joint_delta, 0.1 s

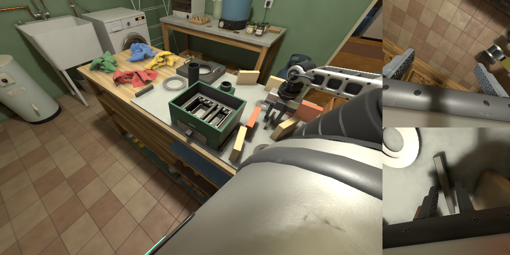R joints 106 116 -119 99 -99 77 -117, 211 -586 39, 0 0 -100, -98 -22 0, 32. L joints -18 139 28 119 121 -60 166, 406 238 289, 26 0 -97, -84 -50 -23, 110. Torso joints 404. Base. Head -38 50. Camera 100 -48 473, 50 -40 -76, -62 -78 0

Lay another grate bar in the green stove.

R500500500500500500500468 B500500500
